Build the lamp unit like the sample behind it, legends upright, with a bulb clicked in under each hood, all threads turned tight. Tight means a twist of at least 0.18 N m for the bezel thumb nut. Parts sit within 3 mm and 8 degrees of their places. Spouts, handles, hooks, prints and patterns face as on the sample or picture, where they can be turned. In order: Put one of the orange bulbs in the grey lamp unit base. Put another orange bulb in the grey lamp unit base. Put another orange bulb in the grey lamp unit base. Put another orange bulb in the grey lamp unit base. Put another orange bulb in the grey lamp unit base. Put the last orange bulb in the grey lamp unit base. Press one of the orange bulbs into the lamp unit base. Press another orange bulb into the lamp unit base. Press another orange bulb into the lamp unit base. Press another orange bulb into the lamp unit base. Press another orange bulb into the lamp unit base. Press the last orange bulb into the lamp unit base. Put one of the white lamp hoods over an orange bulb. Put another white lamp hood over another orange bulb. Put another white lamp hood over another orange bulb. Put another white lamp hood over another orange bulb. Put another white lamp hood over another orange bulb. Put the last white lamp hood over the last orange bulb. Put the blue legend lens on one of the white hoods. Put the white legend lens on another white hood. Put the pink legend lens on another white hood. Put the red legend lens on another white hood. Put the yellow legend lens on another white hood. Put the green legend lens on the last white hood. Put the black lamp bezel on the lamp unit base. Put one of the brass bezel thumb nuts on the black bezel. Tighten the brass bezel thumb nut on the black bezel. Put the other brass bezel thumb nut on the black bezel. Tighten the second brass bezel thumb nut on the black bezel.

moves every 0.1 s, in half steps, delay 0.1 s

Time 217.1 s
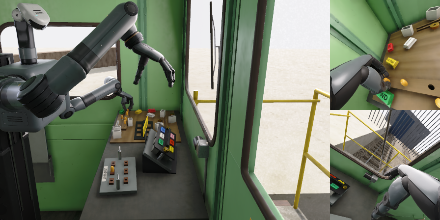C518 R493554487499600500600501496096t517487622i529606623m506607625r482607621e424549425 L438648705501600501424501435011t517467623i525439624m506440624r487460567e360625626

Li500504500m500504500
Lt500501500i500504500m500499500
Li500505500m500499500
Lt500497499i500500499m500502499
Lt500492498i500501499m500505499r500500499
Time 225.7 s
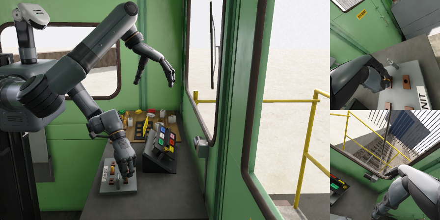C518 R493554487499600500600501496096t517487622i529606623m506607625r482607621e424549424 L464647494504600503438500579003t517464623i524445625m506443624r486458556e416626591

L502502498
L504502497
L504502499
L502500502
L501502504
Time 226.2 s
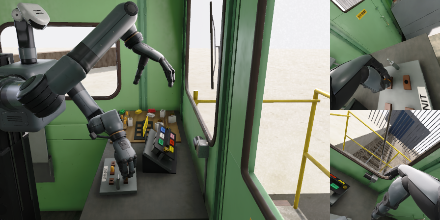C518 R493554487499600500600501496096t517487622i529606623m506607625r482607621e424549424 L465647494504600503438500579003t517464623i524445625m506443624r486458556e416626591

hold
L499502504
hold
L496502503
L496504501
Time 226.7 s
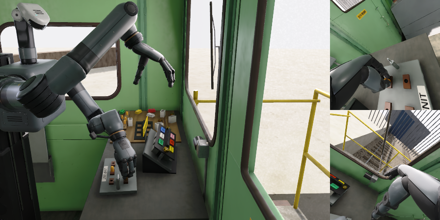C518 R493554487499600500600501496096t517487622i529606623m506607625r482607621e424549424 L465647494504600503438501579003t518463623i524444625m506443624r486458556e416626592

L496504499
L497502496
hold
L499502496
L501502496
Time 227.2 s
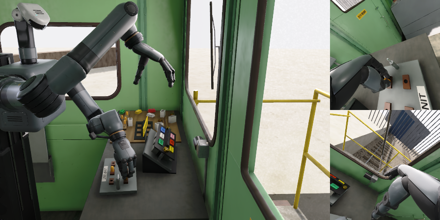C518 R493554487499600500600501496096t517487622i529606623m506607625r482607621e424549424 L465648494505600503438500579003t518463623i524444625m506443624r486458556e416626591

hold
L504502499
L504502501
L503502504
L500500502
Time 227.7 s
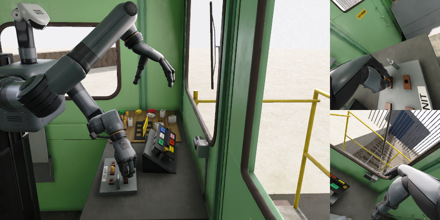C518 R493553487500600500600500496096t517487622i529606623m506607625r482607621e424549424 L465647494504600503438500579003t518463623i524444625m506443624r486458556e416626591

L498502500
Lt499490497i500504499
hold
hold
L500500500t500493498i500502499m500505498
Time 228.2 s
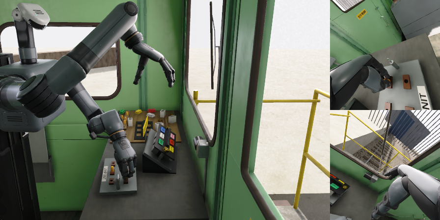C518 R493554487499600500600501496096t517487622i529606623m506607625r482607621e424549424 L465647494504600503438500579003t517464624i524445625m506443624r486458556e416626591

Lt500498499i500500499m500501499
Lt501500500i500499500m500499500
Lt500501500i500498500m500499500
Lt500502500i500498500m500498500
Lt500503500i500497500m500497500
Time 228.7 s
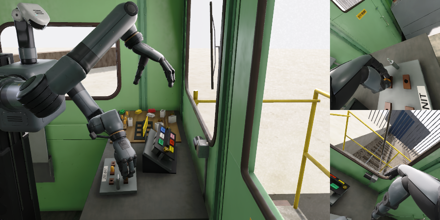C518 R493554487499600500600501496096t517487622i529606623m506607625r482607621e424549424 L465647494504600503438500579006t517465624i524443624m506442624r486458556e416626591

Lt500506500i501492500m500493500r500501502
Lt500507500i501491500m500491500r500501505
Lm500495500r500503506
Lr500502506
L500496502r500501505
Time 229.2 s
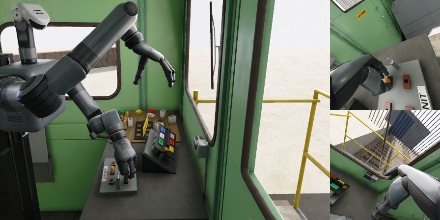C518 R493554487499600500600501496096t517487622i529606623m506607625r482607621e424549424 L465648494504600503438500579022t517472624i525434624m506433624r487460561e416626591

L499480506r500499504
L496462515r500499503
L494446537500502500500
L491438560500504500500
L490434577500508502500
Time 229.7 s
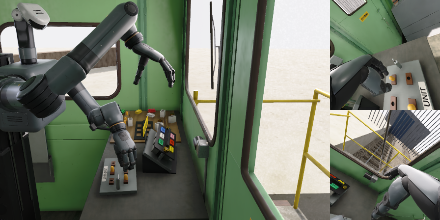C518 R493554487499600500600501496096t517487622i529606623m506607625r482607621e424549424 L464639500505600503439501579023t517473624i525433624m506434624r487459567e417626593

L490434587500512502500
L489440593500516502500
L487448597500516502500
L486462602500516502500
L485476608500516502500
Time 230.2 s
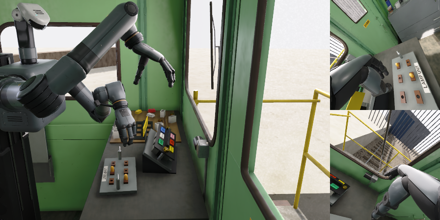C518 R493554487499600500600501496096t517487622i529606623m506607625r482607621e424549424 L461622526504600501450501587023t517473624i525433624m506434624r487459567e412623613

L485494610500518502500
L485506610500518502500e425504553
L487512609500516502500e407548478
L485518610500516502500e406572418
L483522610500516502500e424546443
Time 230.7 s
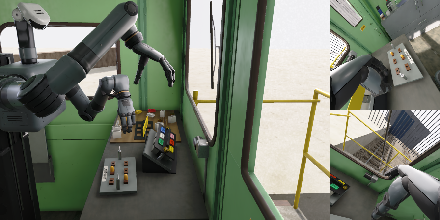C518 R493554487499600500600501496096t517487622i529606623m506607625r482607621e424549424 L457623556504600500464501593023t517473624i525433624m506434624r487459567e391630615

L483524610502516502500e443498525
L486522612502516502500e449464583
L486522614501516504500e449444599
L486520612500516502500e450440589
L485518608500516502500e454450564
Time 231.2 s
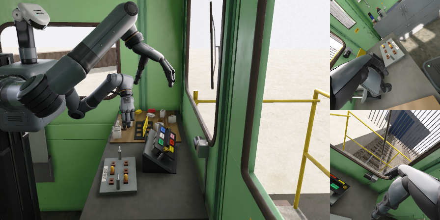C518 R493553487499600500600501496096t517487622i529606623m506607625r482607621e424549424 L453628582502600500477500597023t517473624i525433624m506434624r487459567e378626627

L487518605500516502500e458452551
L487520607500514502500e464454542
L485520610500514502500e468452542
L485520610500516502500e475454536
L485520610502516502500e482446537
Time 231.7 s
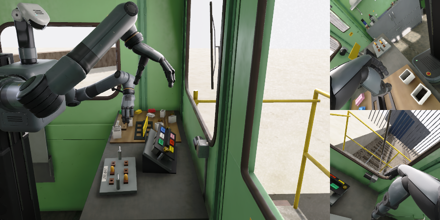C518 R493554487499600500600501496096t517487622i529606623m506607625r482607621e424549424 L450633611501600500491500600023t517473624i525433624m506434624r487459567e367612641

L485520608502516502500e486438541
L487518605500516502500e492438538
L487518605500514502500e499438535
L488518599502512500500e504454524
L488516587502508500500e507462517
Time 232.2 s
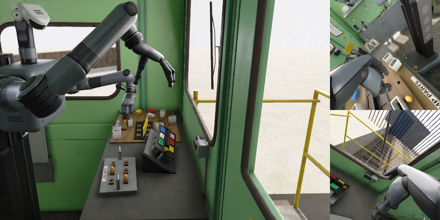C518 R493554487499600500600501496096t517487622i529606623m506607625r482607621e424550424 L446639642500600500506500600023t517473624i525433624m506434624r487459567e365595652

L490512566e506462515
L493508546500502502500e506472511
L496504523
hold
hold
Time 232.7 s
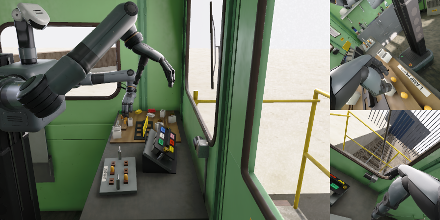C518 R493554487499600500600501496096t517487622i529606623m506607625r482607621e424549424 L444641653500600500508500600023t517473624i525433624m506434624r487459567e366590654

hold
L491502495
L484508490502500498500
L484516490
L487522492
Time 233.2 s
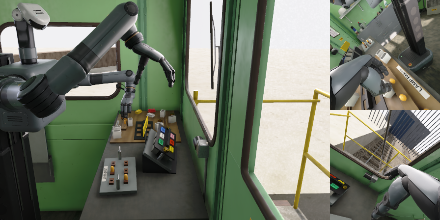C518 R493554487499600500600501496096t517487622i529606623m506607625r482607621e424549424 L442642652500600501509499600023t517473624i525433624m506434624r487459567e364590654

L493526495
L498526498500502500500
L500520500
L500514500
L500508500
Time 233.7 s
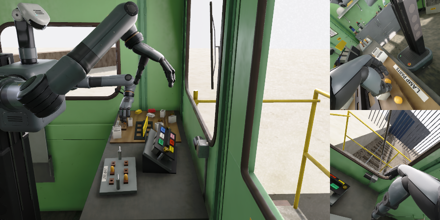C518 R493554487499600500600501496096t517487622i529606623m506607625r482607621e424549424 L441648651501600501509499600023t517473624i525433624m506434624r487459567e362592653

hold
hold
Lt500497500i500502500m500502500
Lt500495500i500504500m500504500
Lt500495500
Lt500495500i500504500m500504500
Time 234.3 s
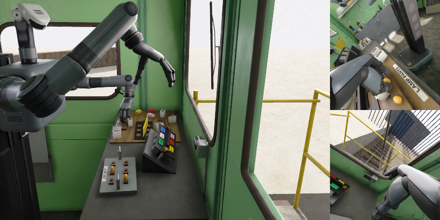C518 R493554487499600500600501496096t517487622i529606623m506607625r482607621e424549424 L441649651501600501509499600017t517470624i525436624m506436624r487459567e363592653

Lt500495500i500504500m500504500
Li500504500m500504500
Lt500495500i500504500m500504500
Lt500497500i500504500m500504500
Lt499500500i500505500m500499500
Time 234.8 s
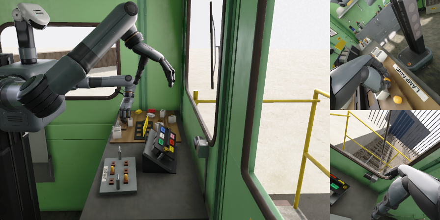C518 R493554487499600500600501496096t517487622i529606623m506607625r482607621e424549424 L441649651501600501509499600007t517465624i525441625m506442625r487459567e363592653

Lt500496498i500501499m500501499
Lt501491497i500502499m500503499r500500498
Lt501489497m500504499r500500497
Lt501491498i500503499
L500496500t501493498i500504499m500504498r500500497
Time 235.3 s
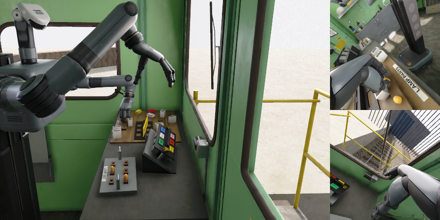C518 R493554487499600500600501496096t517487622i529606623m506607625r482607621e424549424 L441649651501600501509499600005t517463623i525441625m506441625r487459564e363592653

L500492500r500500497
L500486500
L500482498r500500497
L499472494
L501462484
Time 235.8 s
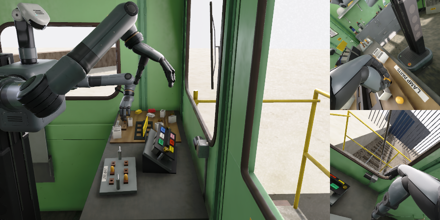C518 R493554487499600500600501496096t517487622i529606623m506607625r482607621e424549424 L441644651501600501509499600005t517463623i525442625m506442624r487459560e362591653

L507460454r500499497
L510464423500504500500
L512474401500508500500e504498501
L513482391500510500500e513496504
L514486388498512500500t501492497r500499499
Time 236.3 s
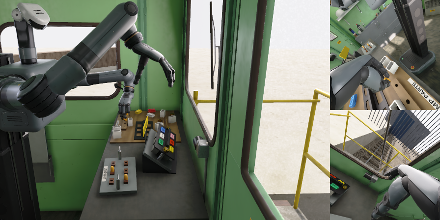C518 R493554487499600500600501496096t517487622i529606623m506607625r482607621e424549424 L443637633501600501513499599005t517463623i525442625m506442624r487458557e362590654

L514486388498512500500t501491497i500505498m500504498
L512488389498512500500t502490497m500505498
L510488387498512500500t502489497
L512488387498512498500
L512488387500514498500
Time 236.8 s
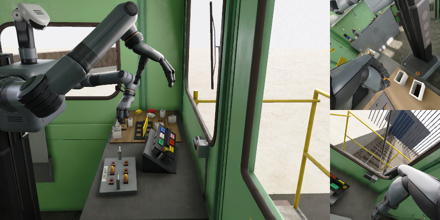C518 R493554487499600500600501496096t517487622i529606623m506607625r482607621e424549425 L446633600500600501525499597004t517462623i525442624m506442624r486457556e374591654

L510488387500514500500t501490497i500506498
L510486387498512500500
L510488387498512500500
L510488385498512498500
L510488385498512498500
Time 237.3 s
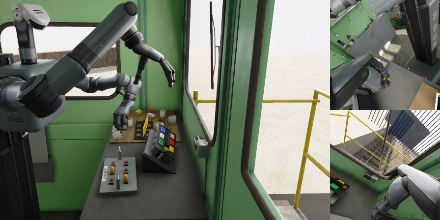C518 R493554487499600500600501496096t517487622i529606623m506607625r482607621e424549425 L449630570500600501537499593004t517462623i525442624m506442624r486457556e396597649

L510490385498514498500
L508494385500514498500
L508498385500512500500
L508504383498512500500
L506510386498512498500
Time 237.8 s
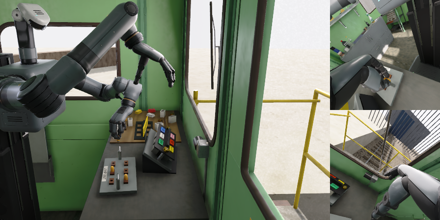C518 R493554487499600500600501496096t517487622i529606623m506607625r482607621e424549425 L450629540500600501548499588004t517462623i525442624m506442624r486457556e419604631

L504516386498512498500
L504520386500514498500
L504522386500514500500
L504522388498512500500
L505524392498508498500
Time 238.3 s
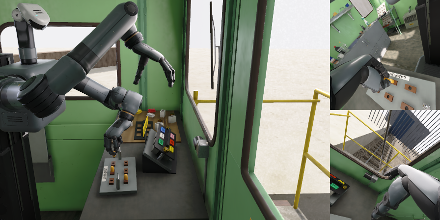C518 R493554487499600500600501496096t517487622i529606623m506607625r482607621e424549425 L451634510499600501558500582004t517462623i525442624m506442624r486457556e434606606

L502526402500506498500
L501530429500504498500
L501530455
L503524479
L501516494t501492497i500505498
